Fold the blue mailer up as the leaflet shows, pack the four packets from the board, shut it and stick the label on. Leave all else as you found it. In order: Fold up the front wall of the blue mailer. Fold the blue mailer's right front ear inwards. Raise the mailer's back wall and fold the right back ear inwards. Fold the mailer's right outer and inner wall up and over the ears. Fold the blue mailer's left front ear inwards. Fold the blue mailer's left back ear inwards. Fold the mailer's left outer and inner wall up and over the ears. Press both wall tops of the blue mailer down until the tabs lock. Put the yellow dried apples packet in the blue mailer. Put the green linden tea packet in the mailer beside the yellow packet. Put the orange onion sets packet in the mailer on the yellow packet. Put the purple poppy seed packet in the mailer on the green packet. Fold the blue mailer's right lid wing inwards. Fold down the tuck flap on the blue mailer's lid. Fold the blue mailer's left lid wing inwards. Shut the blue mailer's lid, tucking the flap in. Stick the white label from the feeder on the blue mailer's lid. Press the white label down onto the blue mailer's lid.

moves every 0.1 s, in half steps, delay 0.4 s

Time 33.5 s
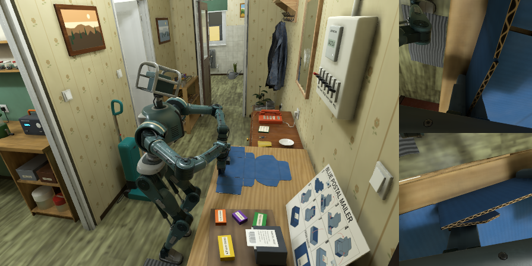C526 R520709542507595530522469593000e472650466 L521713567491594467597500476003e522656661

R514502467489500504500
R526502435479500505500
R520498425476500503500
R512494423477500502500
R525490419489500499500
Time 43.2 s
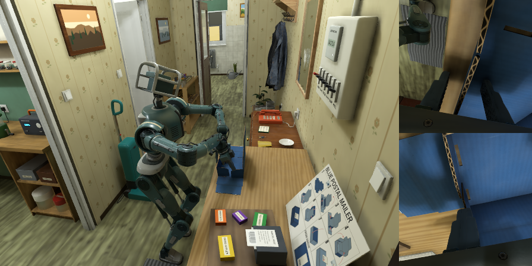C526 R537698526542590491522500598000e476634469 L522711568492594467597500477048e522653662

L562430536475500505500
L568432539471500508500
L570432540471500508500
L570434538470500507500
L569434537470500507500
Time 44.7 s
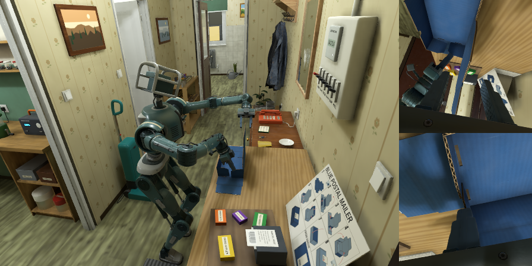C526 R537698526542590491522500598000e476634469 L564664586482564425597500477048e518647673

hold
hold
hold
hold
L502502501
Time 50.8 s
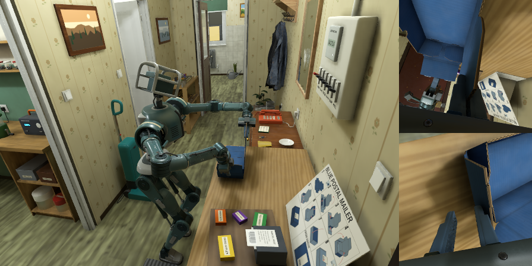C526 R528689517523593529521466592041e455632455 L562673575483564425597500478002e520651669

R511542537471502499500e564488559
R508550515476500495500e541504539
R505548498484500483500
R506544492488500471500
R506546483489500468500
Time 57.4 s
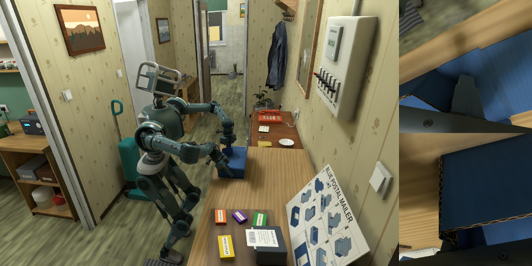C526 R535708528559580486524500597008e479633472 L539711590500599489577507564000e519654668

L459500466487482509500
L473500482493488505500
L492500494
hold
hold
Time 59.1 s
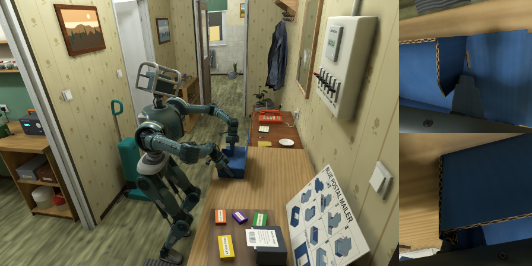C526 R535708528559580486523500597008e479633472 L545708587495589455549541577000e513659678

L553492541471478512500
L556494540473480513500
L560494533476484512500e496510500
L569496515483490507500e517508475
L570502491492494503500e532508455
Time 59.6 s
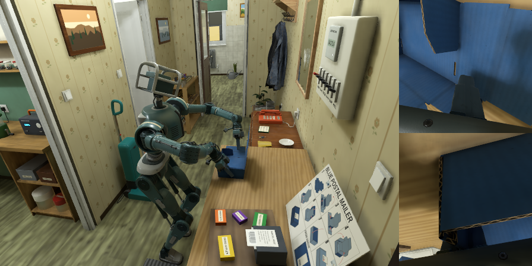C526 R535708528559580486523500597008e479633472 L557705596498577437527561574000e506661686

L549510469497498501500
L521518459
L501518462
L489518474501498498500
L474514494500496496500
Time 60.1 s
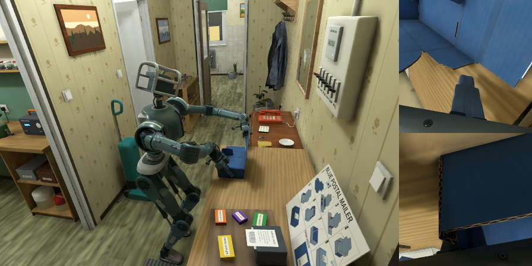C526 R535708528559580487523500597008e479633472 L574705600500566425515575565000e510664679

L461508507501492494500
L453492503503488490500
L453476492507486486500
L447476480513486484500
L446482470517488484500
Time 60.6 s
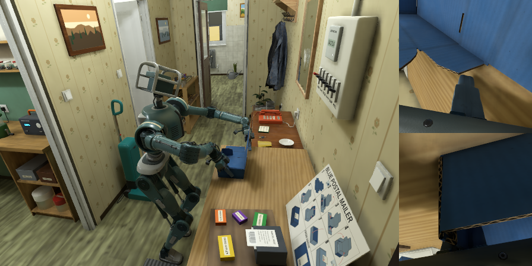C526 R535708528559580487523500597008e479633472 L570709594504566425515574566000e508665681

L450488457518492487500
L463492445519496489500
L480498438513498493500
L499500436
L516500441e533506447
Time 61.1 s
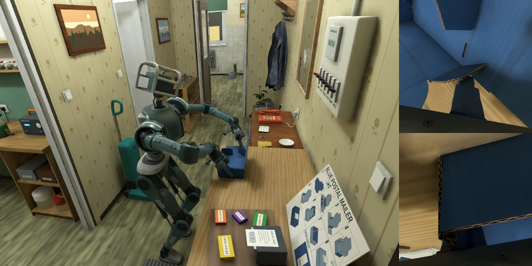C526 R535708528559580488522499598008e479633472 L557704589522572434517564575000e505659688

L525500450e530498455
L519500471e517500471
hold
hold
L502502501
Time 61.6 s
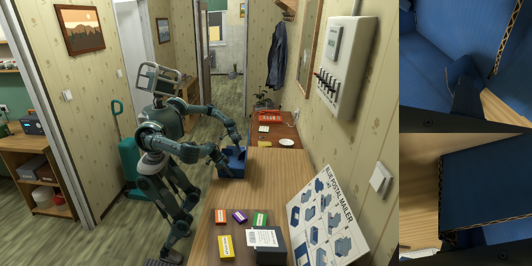C526 R535708528559580486523500597008e479633472 L557703572526575440518558580000e514661675

hold
hold
L486500527
L473500554
L480500571
L493502575497500501500
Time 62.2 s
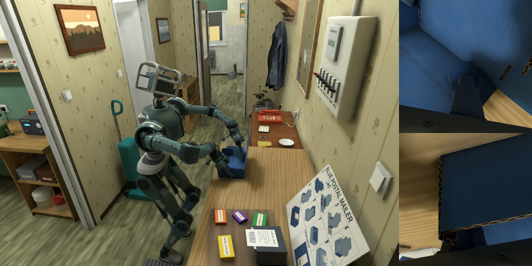C526 R535708528559580486523500597008e479633472 L557703571526575439518558580000e514661674

L498502584
L497500590
L499500591501502503500
L501504590503504508500
L506514590504510513500
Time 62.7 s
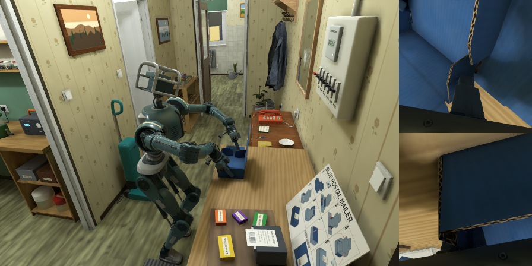C526 R535708528559580487523500597008e479633472 L553703590526575439518559579000e503658690

L510518590506514519500
L513522590507516522500
L511520580505516521500
L507514548503512513500
hold
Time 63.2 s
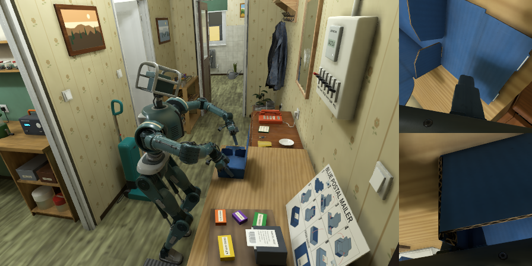C526 R535708528559580487523500597008e479633472 L554706615514578440517558580000e492653701

L500500500502500501500
L501500498
hold
hold
hold
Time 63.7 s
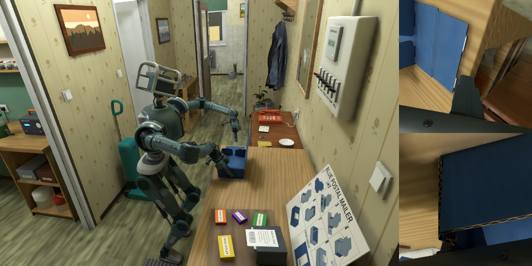C526 R535708528559580487523500597008e479633472 L555708627501580441518558579000e492653701

R499508497512500499500 L496506496e503496499
R500508496520500497500 L490514493e499494502
R497508496517500497500 L488516494
L489514490
L486510466
R498508499497500501500 L482500442500502500500
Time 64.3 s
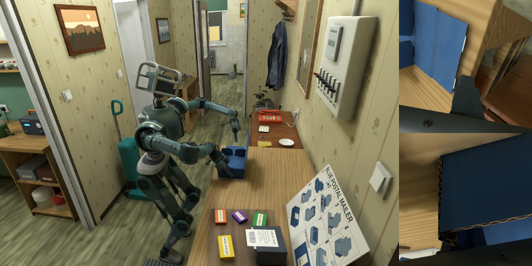C526 R535708528560579493522492597008e476634469 L554710626502581441518558580000e492652701

R500508500489500504500 L490472445
R499510502481500506500 L498448461
R499510506487498504500 L495438462
L494442463
R499508502 L496464478
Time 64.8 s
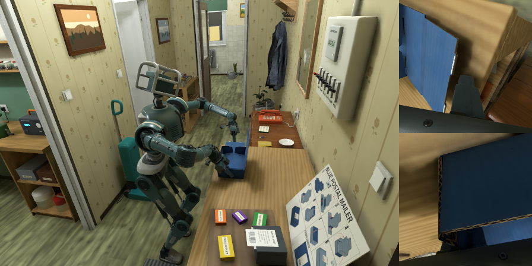C526 R535708527560579491523494597008e477634469 L551709617502581441518557580000e495653699

hold
L501500498
hold
L500496496502500501540
L492480476513500497540
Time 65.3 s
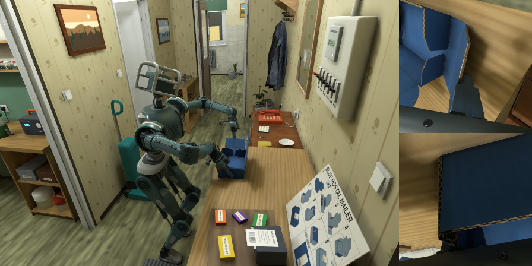C526 R535708527559580487523499597008e479633472 L549698610501581441518557580000e497652697

L483464453524500492540
L480466438531500491540
L482478433536498491540e567482429
L483496431537498489540e570480415
L482510428537500489534e568484402
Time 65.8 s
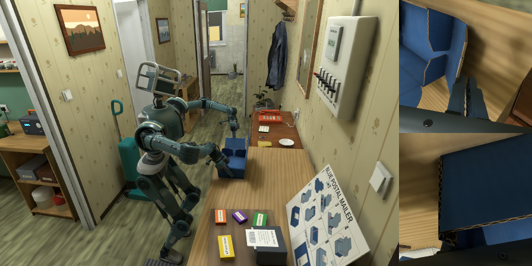C526 R535708528559580486523500597008e479633472 L548695606503584446519552583014e502650694

L483524436536500491500e557492401
L486534444531500491500e544494404
L493544461524500488500
L500552482517500484500
L505548498507500477500
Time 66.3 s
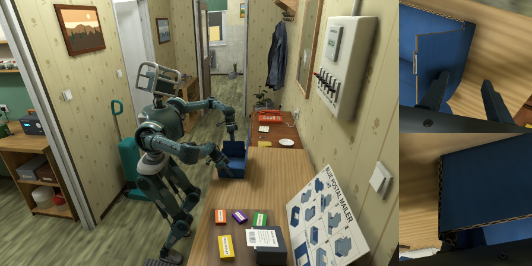C526 R535708528559580487522499598008e479633471 L544692588512597477522520596058e519646670

L509544505497500470500
L513538509495500466500
L516528508493500465500
L517522511491498464500
L515520510492500467500
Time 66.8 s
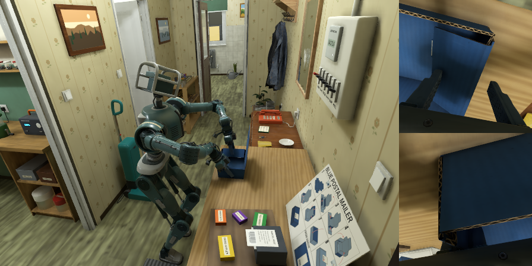C526 R535708527559580487522500598008e479633472 L543703581532594492522500598070e523649661

L510512507495500479500
L505506503499500493500
hold
hold
L500500500500500500460
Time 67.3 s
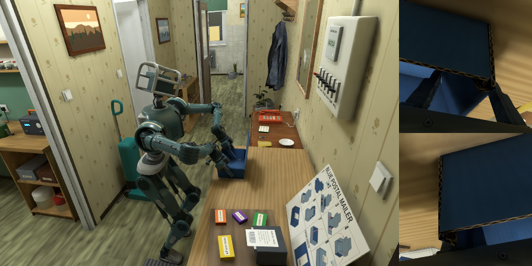C526 R535708528559580487522500598008e479633472 L547709583558580486522501597071e520654666

L500500500500500500460
L502500501500500500460
R498508499 L502500501500500500460
L502500501500500500460
L502500501502498501460
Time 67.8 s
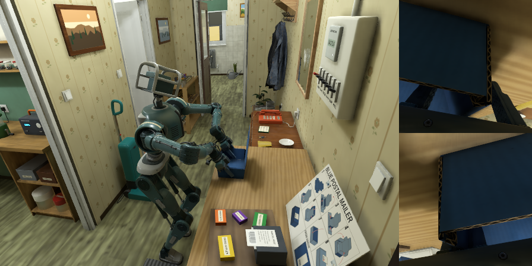C526 R535708528559580487522500598008e479633472 L547709583559580486523501597064e520655666

hold
hold
L502502505501500498500
hold
hold
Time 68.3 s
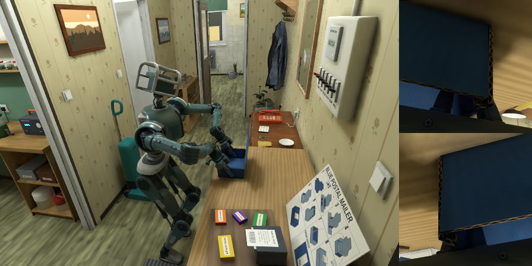C526 R535708528559580487522499598008e479633472 L547709583558580486522501597017e520655665

hold
hold
hold
L499498497
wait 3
R499504497
R496502500e503494504 L498498499
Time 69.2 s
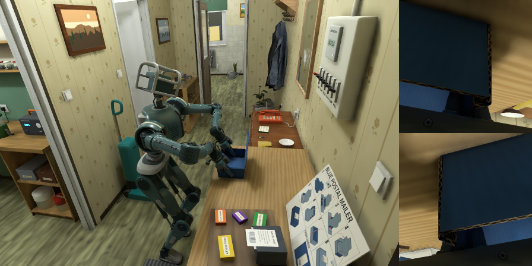C526 R535708528559580487522500598008e479633472 L547709584559580487522499598009e520655665

R482500504500502500500e503494504 L486498502497502501500
R467500508500504500500 L473498504497504501500
R475500505 L480500503
L493500501
hold
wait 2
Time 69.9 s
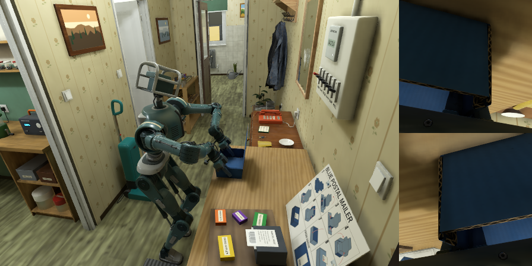C526 R530708529559580486524500597008e479633472 L543709584558580486524499597009e520655666

hold
hold
R497500501
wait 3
B500499500
B501495500
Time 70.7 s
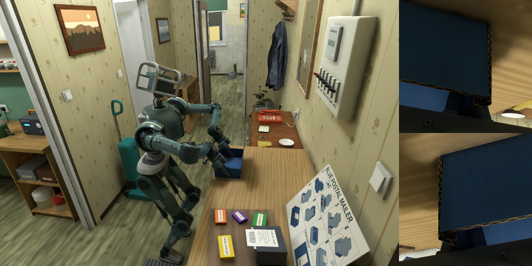C526 R530708529558580486524500597008e479633472 L543709584558580486524500597009e520655666

B502489500
R501502498 B503482500
B503477500
B504473500
B504469499
B505467499
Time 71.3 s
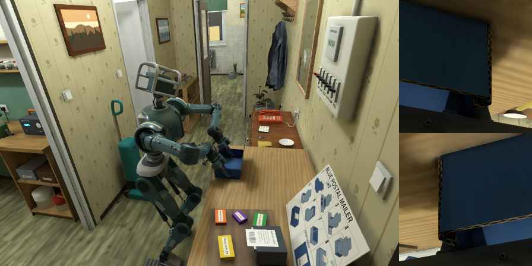C526 R530708525558580486524500597008e479633467 L543709580558580486524500597009e520655662

B505466500
B505465500
B505466500
B505468499
B505471499
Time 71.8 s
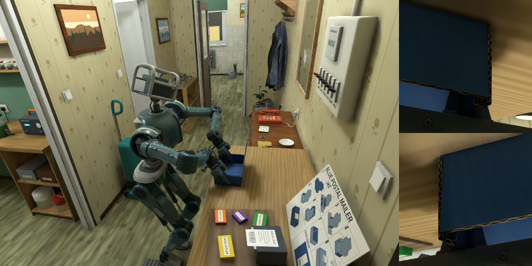C526 R528708507559580486524500597008e477633450 L541709562558580486524499597009e518655644

B504475500
B503480500
B502485500
B501490500
hold
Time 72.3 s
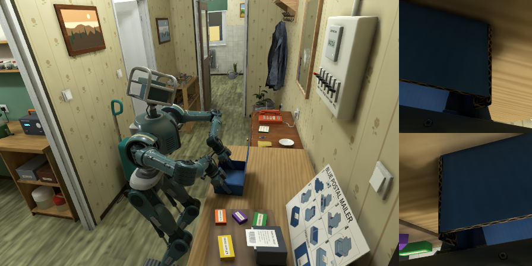C526 R527708489559580486524499597008e476633433 L540709544558580486524499597009e517655627

hold
hold
R500508500 L500510500500500500500
R500516500 L500518500
R500524500500498500500 L500526500500498500500
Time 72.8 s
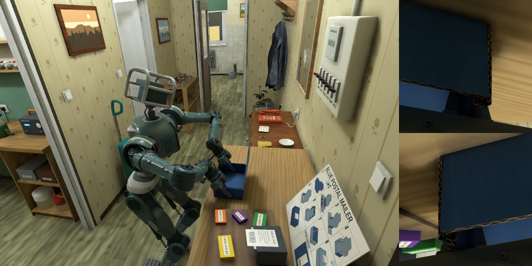C526 R526708485558580486524500597008e475633428 L539709541558580486524499597009e516655622

R500532500 L500536500
R500540500 L500546500
R499548502500496500500 L500554500499498502500
R499550502
L497554501
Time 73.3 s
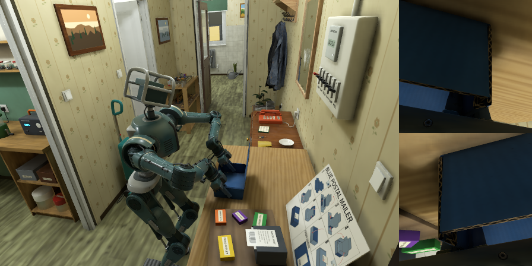C526 R526708485559580485524500597008e475634429 L539709541559579486524500597009e516655622

L497554501500498504500
hold
hold
hold
hold
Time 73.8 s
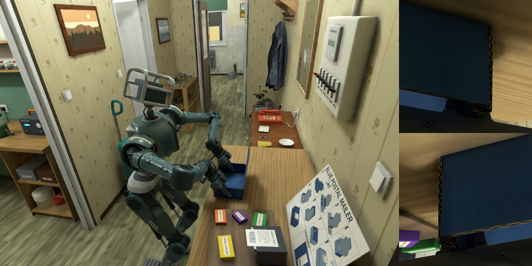C526 R526709485559579485524500597009e476634429 L540709541560579486523500597009e516656622

R498548499501496503535 L497552501500498504535
hold
R498542499500498500500 L499546502
hold
R502536496
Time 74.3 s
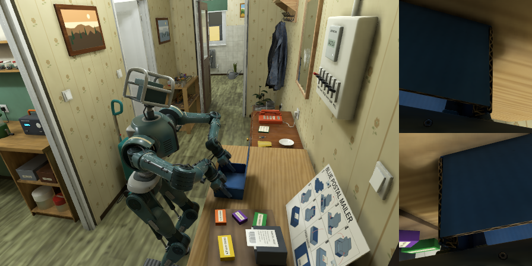C526 R526709486559580486524500597013e476635429 L539710540559579486523500597013e516657622

hold
hold
R502534492489500495500 L504538504506498492500
R501532489482500495500 L507534508514498489500
R501532489483500494500 L507532508514498489500
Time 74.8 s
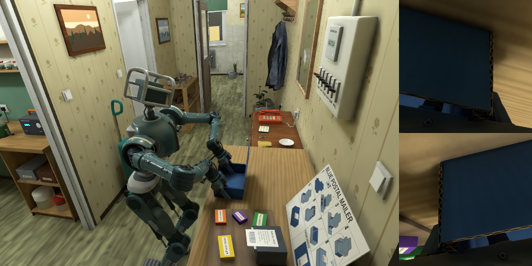C526 R526710486556582488523499597043e475634428 L539711540556582485523502597044e516657623

R502532492
R503518495496502494500e506506505 L504518500500498491500
R503492499504502493500e496492496 L504492497494498495500
R502462501507502495500e486478488 L499464497491498500500
R498432504508500502500 L494436499495500506500
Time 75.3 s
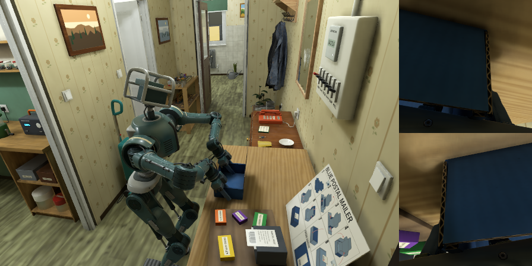C526 R525710485555582483522505597043e477634430 L539711541557582490523495597044e517656620

R489422504506500514500 L485424503503500517500e507452504
R482420504507502526500 L482422504507500526500e509448496
R485440503506502523500 L484442501504500522500e506460496
R494474504504500511500 L491476500
L499498502501500503500
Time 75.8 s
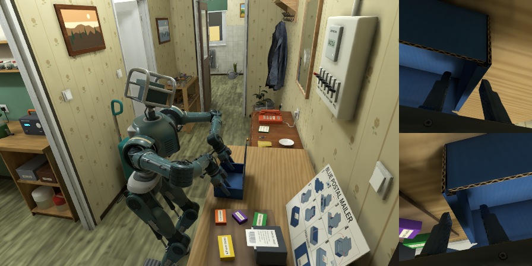C526 R524698486550586488523500597043e472625427 L537699541550586488523500597044e517650623

hold
R500502500 L500502500
hold
hold
R498504499 L501506498
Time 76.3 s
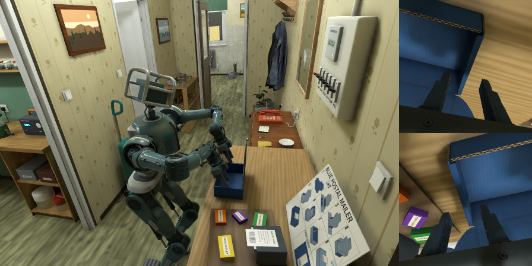C526 R522690486541591490523500597043e470620426 L535691542541591490523500597044e518644622

hold
hold
R501500494500502500531 L499500502502502501500
R496500469504514502500 L501490512504514504500
R491498442508528506500 L502478523504526509500
R490498432510534507500 L503472529505532512500
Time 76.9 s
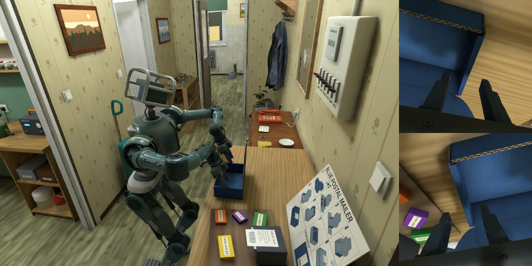C526 R522690486541591490523500597043e470620426 L535692541541591490523500597044e518645622

R491496430510534507500e454504468 L503472529507534513500
R491498430509534509500e456502471 L503474529510534512500
R491498430509534509500e457506474 L503474529508532511500
R491498430510534507500e456508476 L503474529507532513500
R489496429508534506500 L503474529507534513500
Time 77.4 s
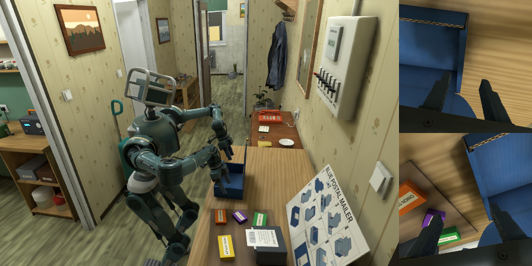C526 R520689474535593488543496590074e461622419 L536687546532594487542498591044e515641629

R490496427507534508500 L503474524508534511500
R491496428509534509500 L506474519507534508500
R491498430510534507500 L507476513506536505500
R491498430510534507500 L507476508505536503500
R491496430507534508500 L506476501504536502500
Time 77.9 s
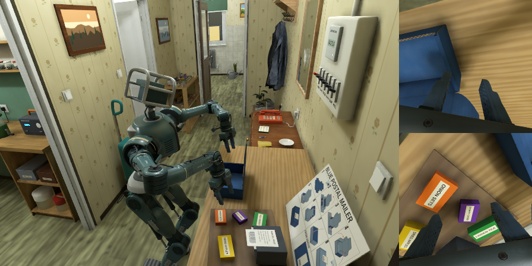C526 R517688452522597487572493569074e449624412 L537679555515598487571499571044e512638635

R491496430507534508500e477500493 L508476497504536502500e505484489
R491498430510534507500 L507476495504536502500
R491496430510534507500 L506476496503536499500
R491498430508532506500 L506478496503536499500
R491498430508534506500 L508478497502534501500
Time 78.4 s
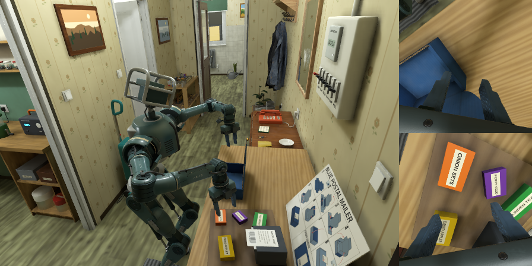C526 R515687433511599490591494542074e441626409 L539672556507599487590499543044e513635633

R491496430509534509500 L509476496502536501500
R491496435507532508500 L509476496503534499500
R494498459504518504500 L504486497503520499500
R497500487502506501500
R500500500
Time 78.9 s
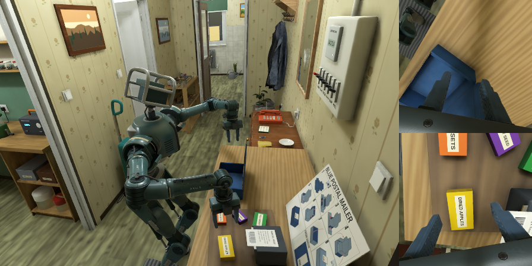C526 R512686414502600498600498510074e437628407 L541665556502599488600499509044e515632630

hold
hold
hold
L502500501
hold
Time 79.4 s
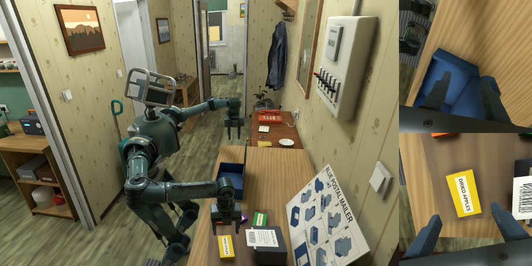C526 R511686409500600500600500501074e437629407 L541663555501599490600499501044e515631628

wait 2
R499538502e500502500
R498576504500498500500
R498584504
R498574504
R498562504
